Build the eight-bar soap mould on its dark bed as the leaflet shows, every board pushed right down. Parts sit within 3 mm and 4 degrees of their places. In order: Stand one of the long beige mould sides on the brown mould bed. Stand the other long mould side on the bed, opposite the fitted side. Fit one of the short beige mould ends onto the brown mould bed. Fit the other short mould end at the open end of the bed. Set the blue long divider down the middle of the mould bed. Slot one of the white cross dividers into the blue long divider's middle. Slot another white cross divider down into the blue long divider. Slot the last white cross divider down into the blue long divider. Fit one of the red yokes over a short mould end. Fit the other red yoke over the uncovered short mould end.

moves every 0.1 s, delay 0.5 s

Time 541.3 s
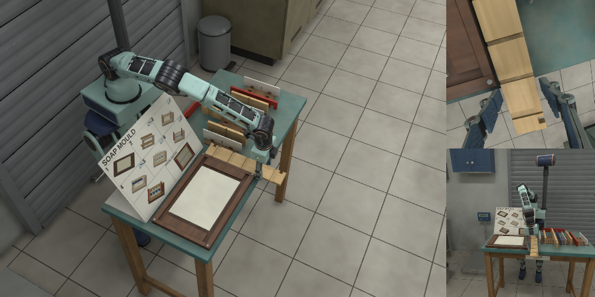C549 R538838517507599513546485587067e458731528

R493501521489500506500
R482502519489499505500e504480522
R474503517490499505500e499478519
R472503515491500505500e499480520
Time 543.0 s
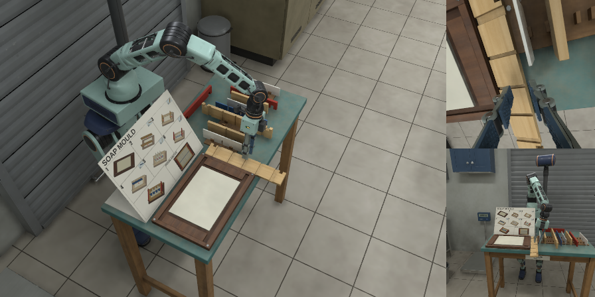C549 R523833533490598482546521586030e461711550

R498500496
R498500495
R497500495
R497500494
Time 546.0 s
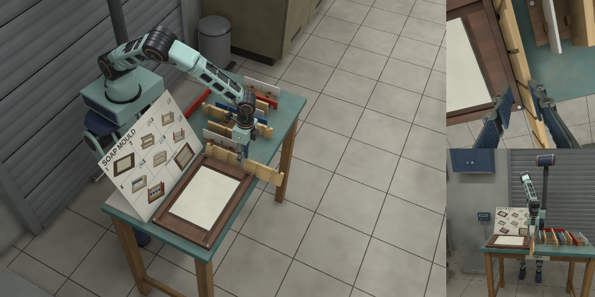C549 R517828522498600496547504588030e449707538

R500502499
R500498500
R500494500
R501491501
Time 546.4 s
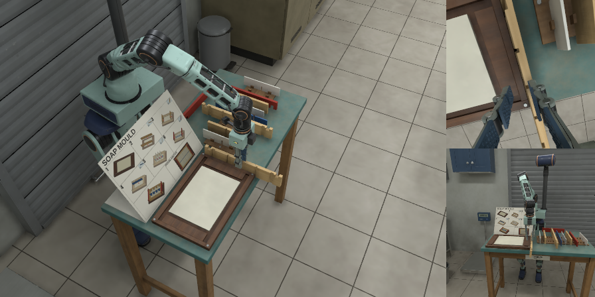C549 R515828518500600500547500588030e446708534

R502491502500500500496
R503492506
R504494509
R503497506
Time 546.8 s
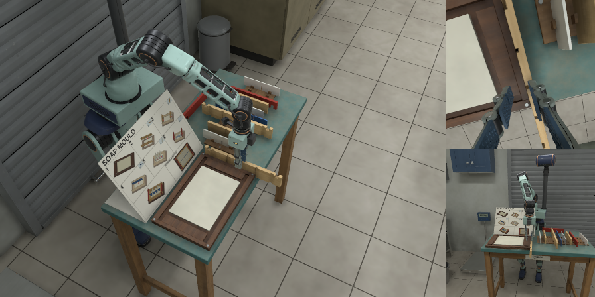C549 R515828518500600500547500588030e446707534

hold
hold
hold
hold
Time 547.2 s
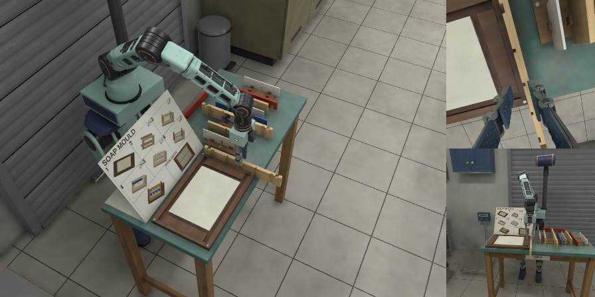C549 R515824519500600500547500588026e445705536

hold
R501506501
R501513502
R501520502
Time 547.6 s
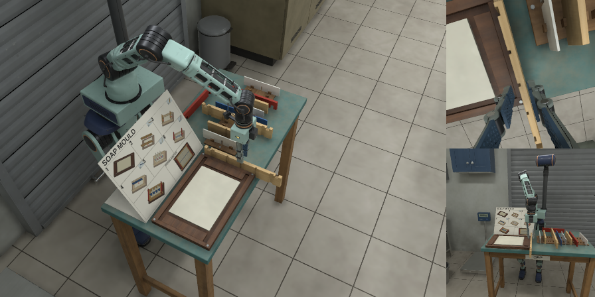C549 R516823520500600500547500588026e446705536

R500521501e506511494
R500517501
R500510500
R500505500
R500503500
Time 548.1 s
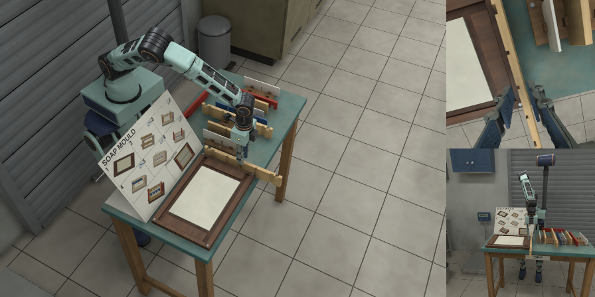C549 R517827521500600500547500588026e447707536

hold
hold
R500500500500500500474
hold
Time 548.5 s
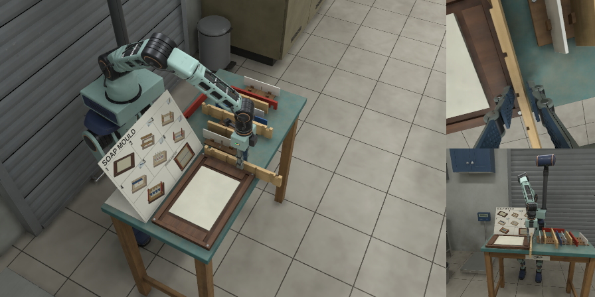C549 R516833521500600500547500588026e449710534

hold
hold
hold
hold
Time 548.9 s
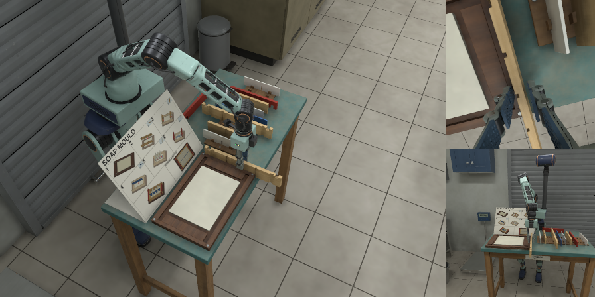C549 R516834521500600500547500588026e449711534

hold
hold
R500489500
R500477500
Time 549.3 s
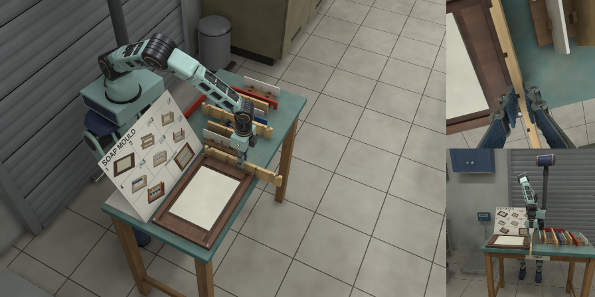C549 R516834521500600500547500588013e449711534

R500463500
R497457498500499500500
R482464491500492500500
R465477485500484500500
R457488482500475500500
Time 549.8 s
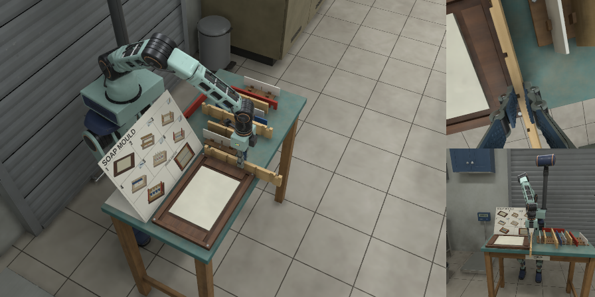C549 R516832521500600500547500588013e449710534

R457494482501468500500e463489488
R460497483501465500500e465494486
R462498484500463500500e467495489
R463498485500462500500
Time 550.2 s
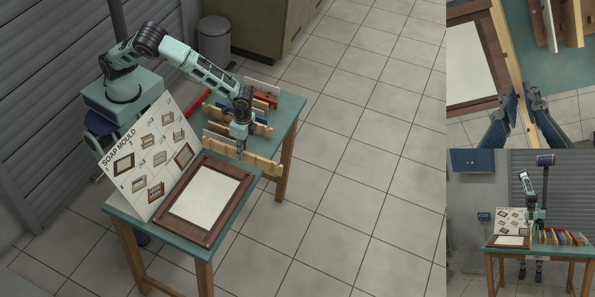C549 R513816520500600500543500590013e441701537

R463499485500463500500
R462500484500463501500
R461500483499463501500
R459503483499465500500
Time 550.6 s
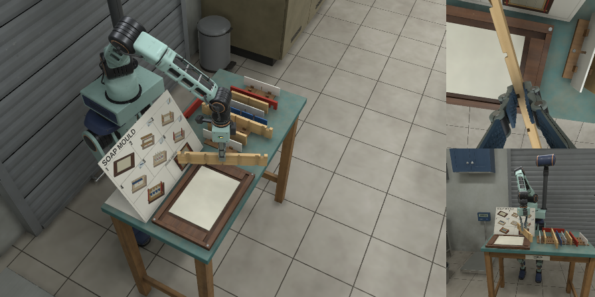C549 R494813512500600501499499600013e425695533

R458508483500469500500
R468519487500480500500
R482528492500490501500e492513485
R493526497
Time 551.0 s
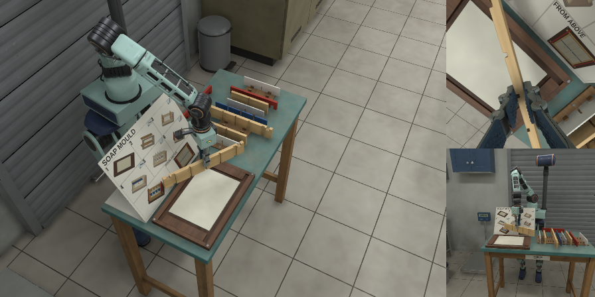C549 R477813506499600501444499583013e411694530

R498519500
R500509501
hold
hold
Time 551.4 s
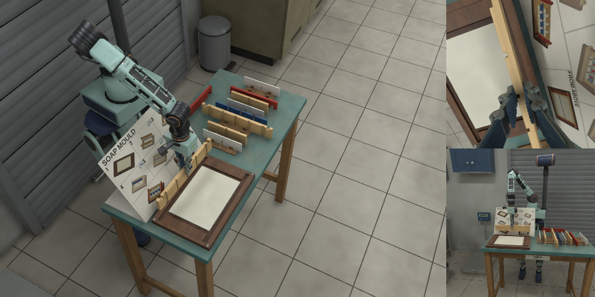C549 R461818499499600501414499550013e398695527

hold
R500504500499500501500
R500508500499500502500
R501508500
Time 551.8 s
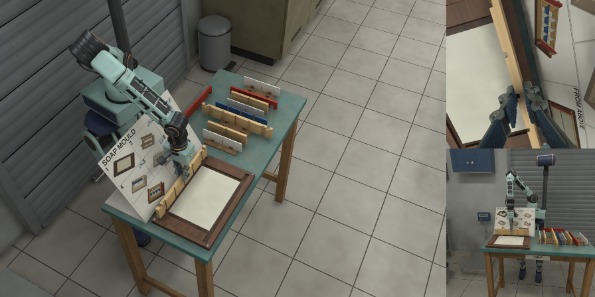C549 R459826499498600501412498547013e399699522

R500505500
R499504500
R500504500
R500505500
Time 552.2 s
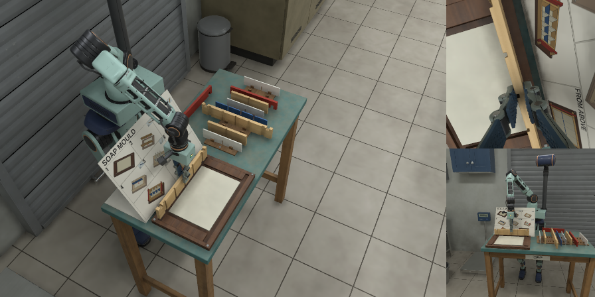C549 R459828499497600500412498547013e400699522

R500506500
R499505500
R499503500
R500503500499500501500
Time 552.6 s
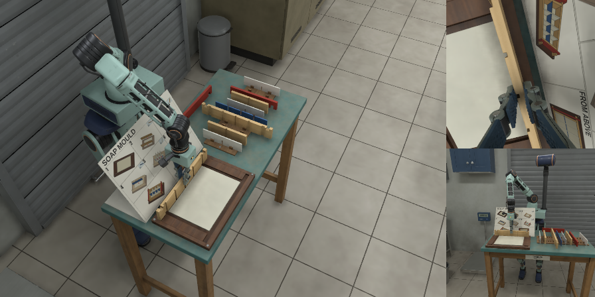C549 R459830498497600499412497547013e402701521

hold
hold
R499502500
R499501500500500501512
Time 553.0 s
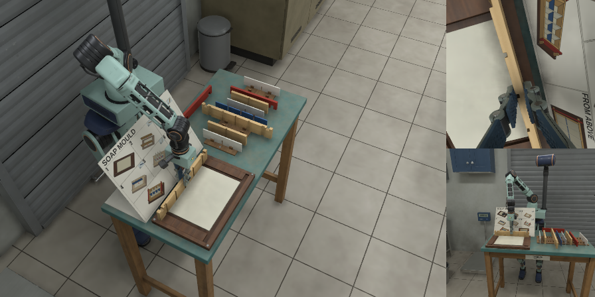C549 R459832498497600500412497547013e402702520

hold
hold
hold
hold
hold
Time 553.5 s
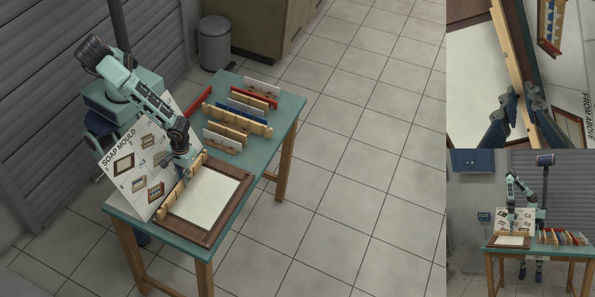C549 R459832498497600499412497547013e402701520

R500488500
R502477503
R510475516500503500500
R519479532500508500500
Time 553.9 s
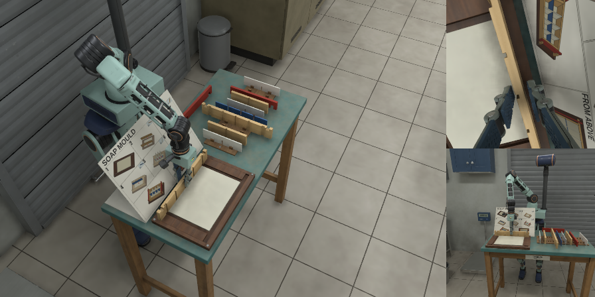C549 R459832498496600500412496547025e403702520

R527485544500515500500e518485519
R530491550501522500500
R530496551501526500500
R530498550501529500500
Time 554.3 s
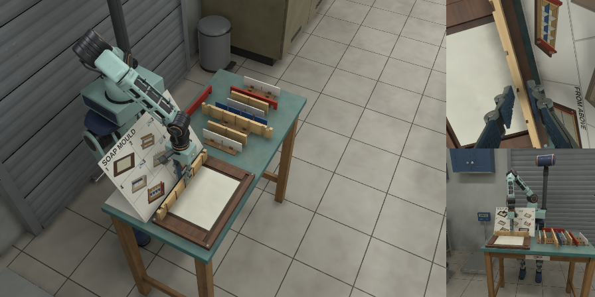C549 R459825500496600499412497548025e401699523

R529499549501532499500
R529500549501533499500
R528500549500533500500e528497521
R529500549500534500500
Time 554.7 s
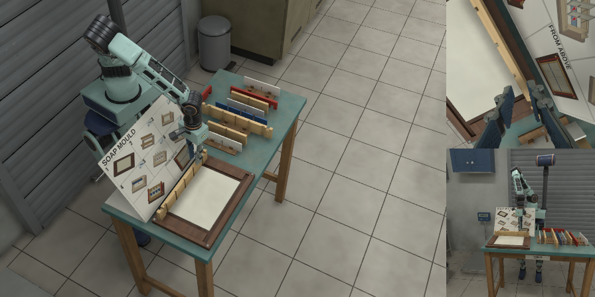C549 R472820519496600500428497569025e409692531

R529501549500533500500
R529501550500532500500
R529501550500530500500
R529502550500528499500
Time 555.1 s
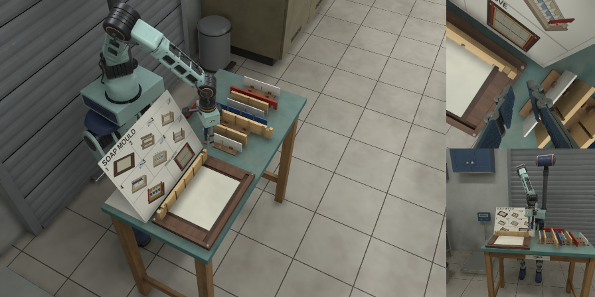C549 R485819540498600501469499595025e423688541

R527503545500522499500e525507520
R523503538500516500500e522509516
R516504526500509500500e516508512
R510505517
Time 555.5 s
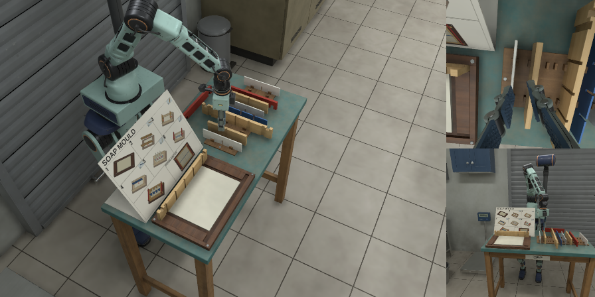C549 R498820562499600500518500598025e436688552

R505503508
hold
hold
R500506498
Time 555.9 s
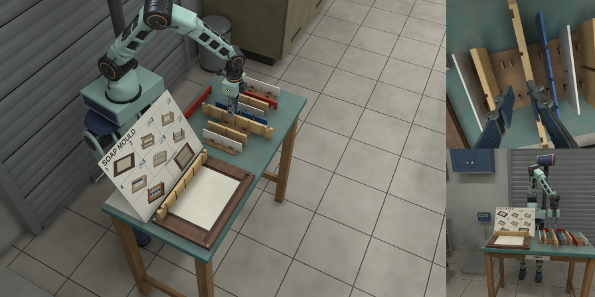C549 R510821580499600500546501589025e448692562

R501513498499501500500
R502518498
R503519498500500500500
R501516498
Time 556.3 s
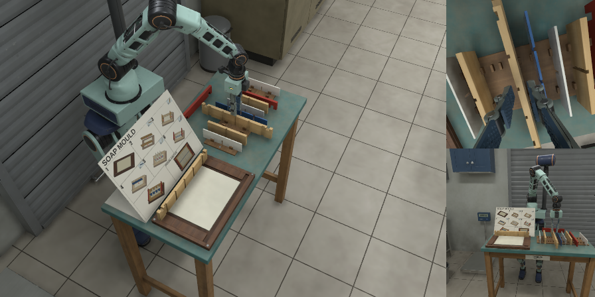C549 R512822583500600500547500588025e451693564

R501510500
R500505501
R500502500
hold
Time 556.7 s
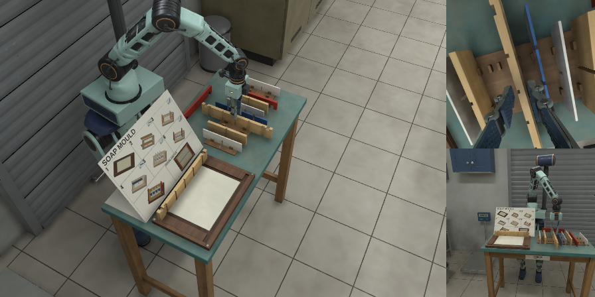C549 R512828583499600499548501588025e454696564

hold
R500500500500500500474
hold
hold
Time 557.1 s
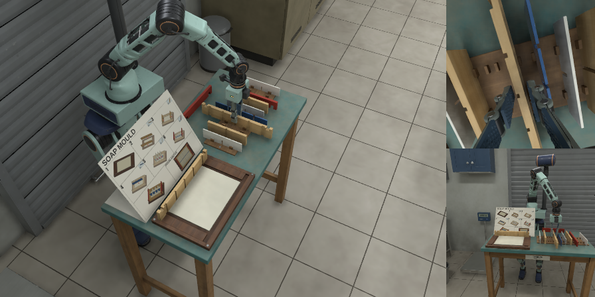C549 R513832582499600499548501588025e457699564

hold
hold
hold
hold
hold
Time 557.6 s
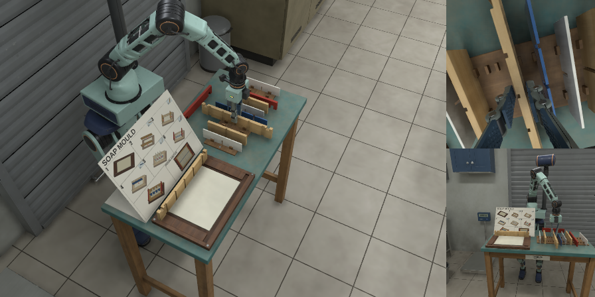C549 R512832582499600499548501588018e457699564

R500489500
R501476499
R500464491
R498460480500502500500
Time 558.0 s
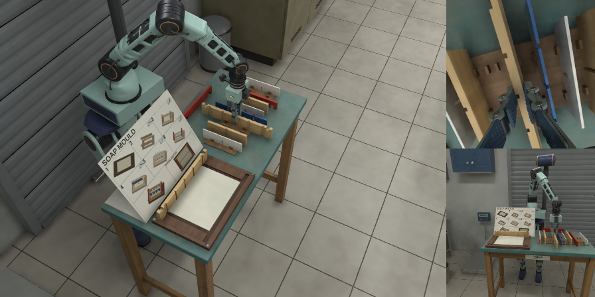C549 R512832582499600499548501588013e457699564

R497467463500509500500
R496479446500516500500
R495490439500521501500e485497480
R493495437500525501500
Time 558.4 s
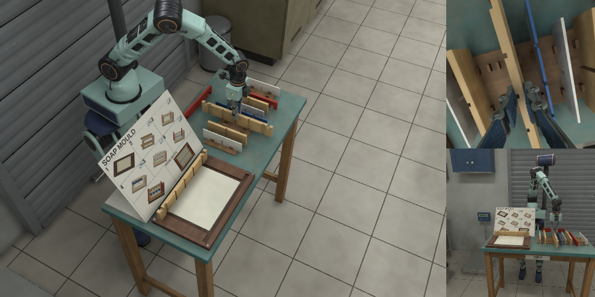C549 R513827582500600499548501588013e454696564

R494498439500527500500
R494499441499529500500
R494500441499530501500
R494500440499531501500
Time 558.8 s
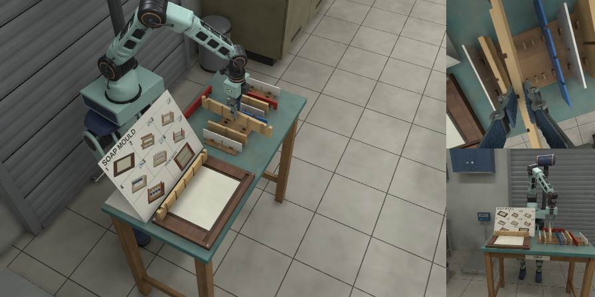C549 R511813567500600499559500581013e443689560

R494500441499531500500
R494501440499531500500
R494502440499530500500
R494504440500528500500e503518477
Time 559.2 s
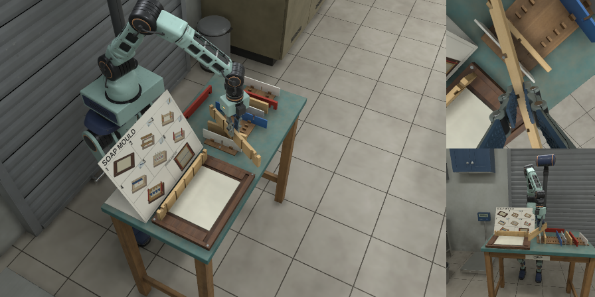C549 R508812540499600500587501550013e440690552

R494509440499526500500e504523474
R494514441499524500500
R495518449499519500500
R496521460499513500500
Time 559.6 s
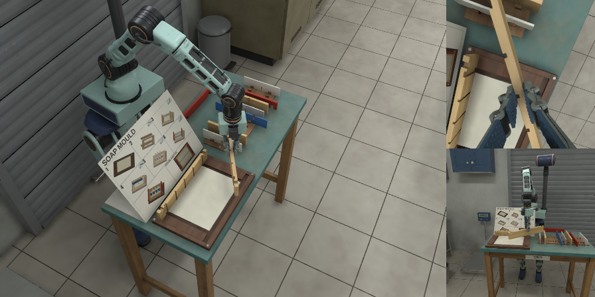C549 R505812514499600501600501504013e440695545

R498521476499507499500
R499517490
R499509498
hold
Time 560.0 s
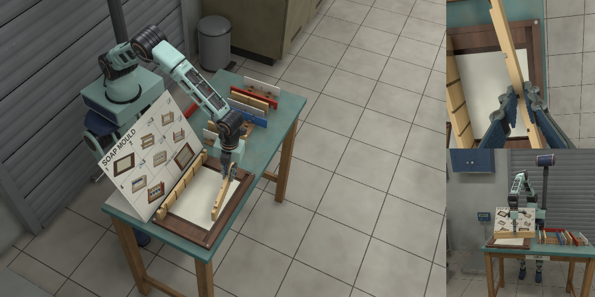C549 R502816487499600502593502464013e443705534

hold
hold
R502503500500500501500
R502507499
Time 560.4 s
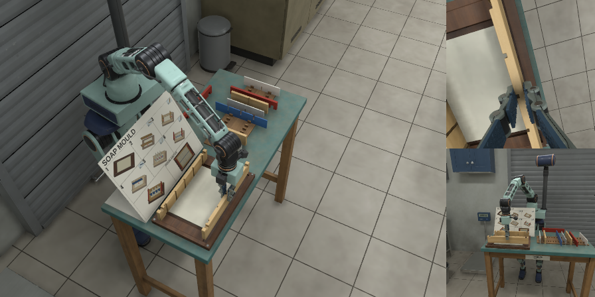C549 R501824475499600502588501452013e445714527

R501507499
R500504499
R500503500
R500504500
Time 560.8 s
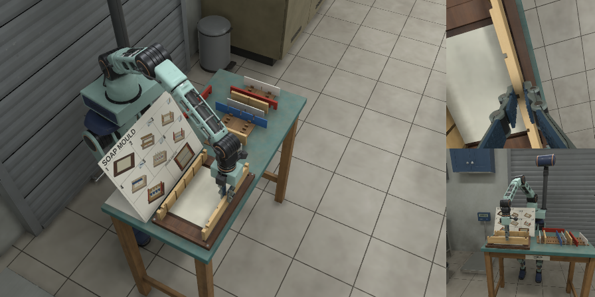C549 R501825475499600501588501452013e445714527

R500505500
R500505500
R500504500
R500503501
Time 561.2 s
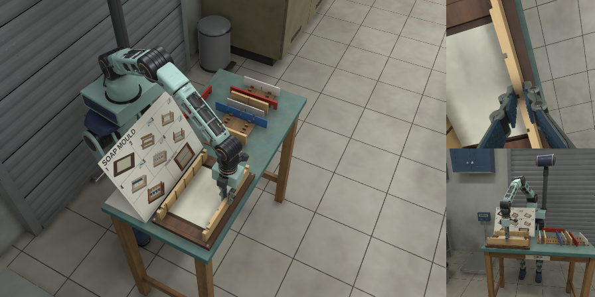C549 R501828475498600501588502452013e446717526

hold
hold
R500501500
R500501500500500500512
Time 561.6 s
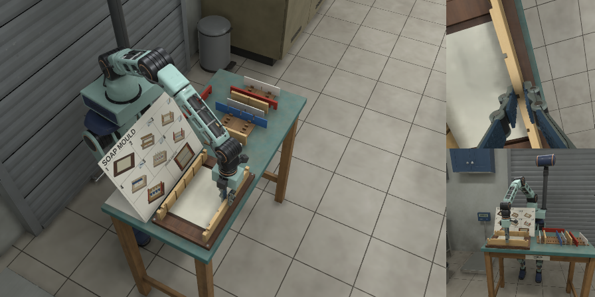C549 R501830475499600501588502452013e447718526

hold
hold
hold
hold
hold
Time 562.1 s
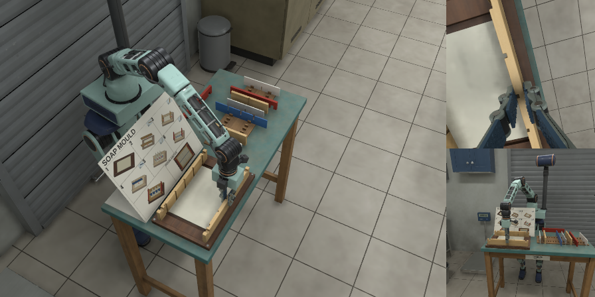C549 R501830475499600501588502452013e447718526

R500488500
R501477503
R504475516
R509481532
R513488548500500501500
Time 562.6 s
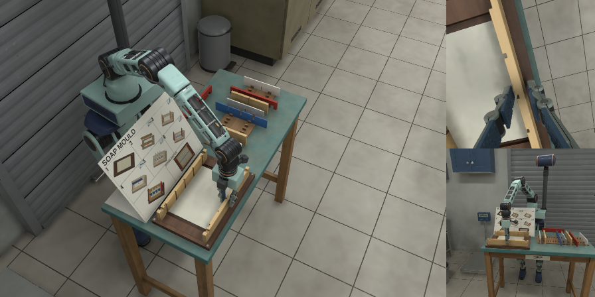C549 R501830475499600501588501452026e447718526

R514494558500499501500
R512498562500492500500e502480524
R509499560501483500500
R505499556501473500500
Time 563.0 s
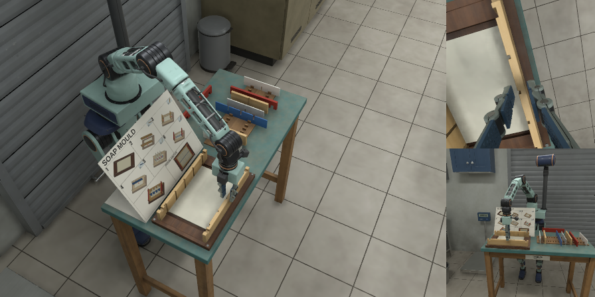C549 R502823478499600501588501452025e446713529

R503499554501464500500
R499499549500460499500
R496500546501460499500
R494500546501460500500
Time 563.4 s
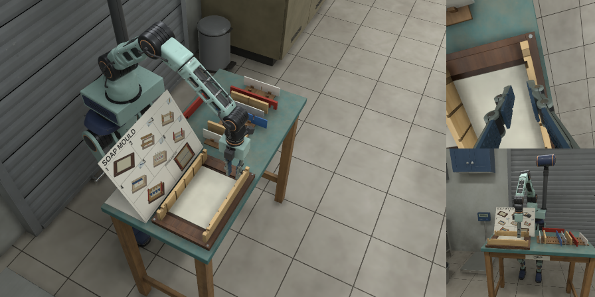C549 R508820502499600500590501457025e447703541

R493500546501459500500
R490500547501460499500e491492505
R487501547501462499500
R486501545501468500500
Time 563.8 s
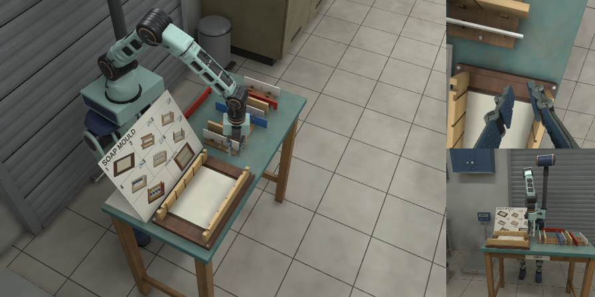C549 R509820525499600499600501506025e445696548

R488502540501476500500
R491504529501486500500
R494505519
R497504509501499501500
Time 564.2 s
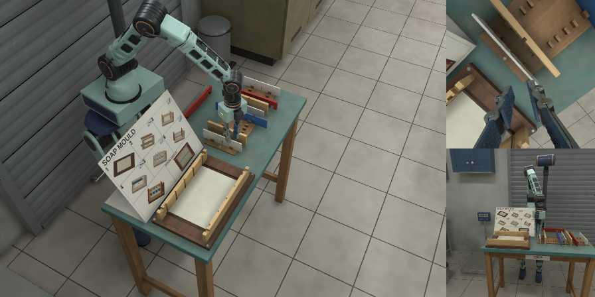C549 R506820546500600499578501563025e442692552

hold
R500500500
hold
R500501500
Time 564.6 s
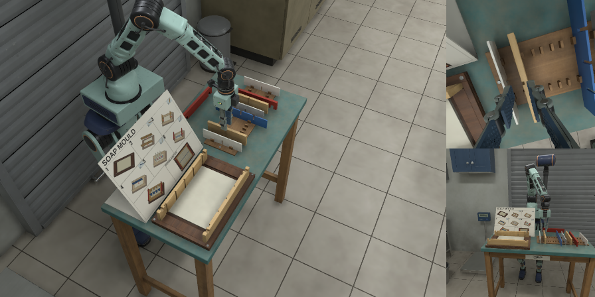C549 R501821562500600500548500587025e440689557

R500506500499500500500
R500513501
R500517501
R500518500500501501500
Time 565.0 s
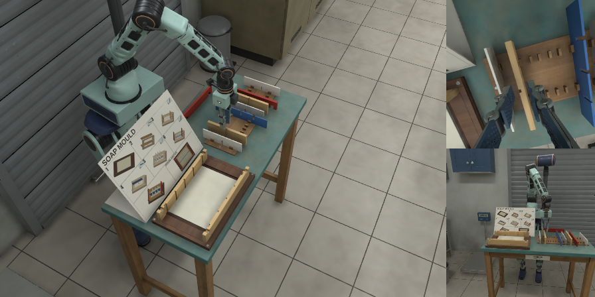C549 R500822565500600500547500588025e441689557

R499514500
R500510499
R500506500
hold
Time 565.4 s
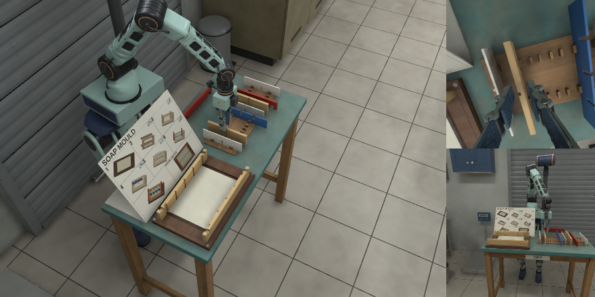C549 R500826565499600499547501588025e443690557

hold
R499500500500500500474
hold
hold
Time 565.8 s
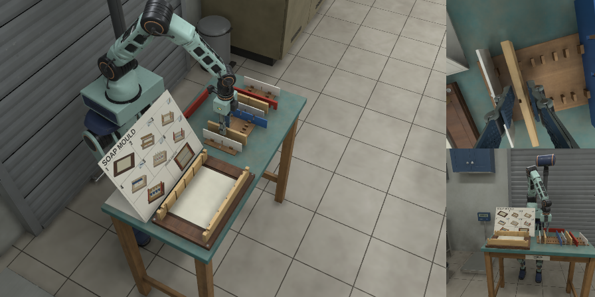C549 R500832565499600500548501588025e447694556

hold
hold
hold
hold
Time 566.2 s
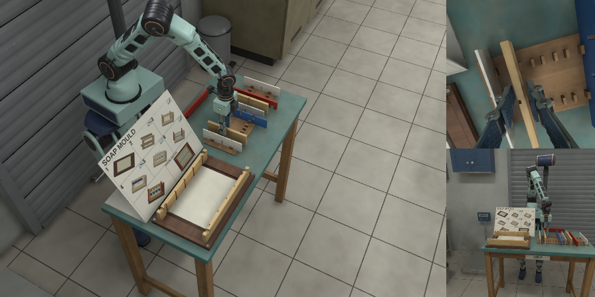C549 R500832565499600500548501588020e448694556

hold
R500490500
R500479498
R499469491
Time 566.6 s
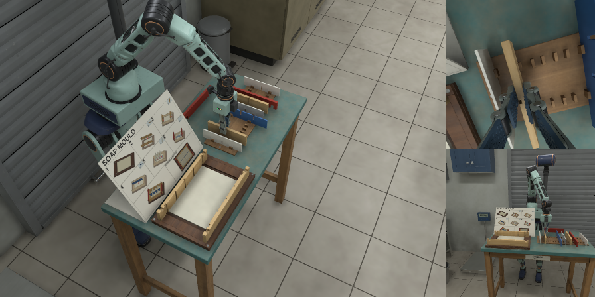C549 R500832565499600500548501588011e448694556

R499463482
R497465470500499500500
R495472458
R494483450501500499500e480498482
R494492447
